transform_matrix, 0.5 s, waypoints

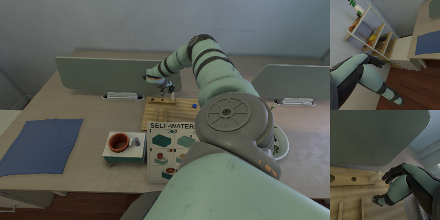R 418 -599 890, -1 1 -100, -18 -98 0, 43, tips 13 11 104, 18 67 105, 4 67 105. L 384 410 1393, 0 0 -100, -100 0 0, 81, tips 13 10 103, 18 -89 104, 3 -90 105. Base. Head -54 48. Camera 55 -64 1482, 37 -54 -75, -81 -59 3
right matrix: 0.984 -0.181 -0.006 0.418 -0.181 -0.984 0.006 -0.599 -0.007 -0.005 -1.000 0.890; gripper: 0.043; thumb: 0.013 0.011 0.104; index: 0.018 0.067 0.105; middle: 0.004 0.067 0.105
left matrix: -0.002 -1.000 0.001 0.384 -1.000 0.002 0.004 0.410 -0.004 -0.001 -1.000 1.393; gripper: 0.081; thumb: 0.013 0.010 0.103; index: 0.018 -0.089 0.104; middle: 0.003 -0.090 0.105
base: 0.000 0.000 0.000
head: -0.937 0.831

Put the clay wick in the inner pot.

right matrix: 0.984 -0.179 -0.001 0.418 -0.179 -0.984 0.001 -0.667 -0.001 -0.001 -1.000 0.870; thumb: 0.013 0.012 0.105
left matrix: -0.002 -1.000 0.001 0.385 -1.000 0.002 0.003 0.409 -0.003 -0.001 -1.000 1.393
head: -0.934 0.831
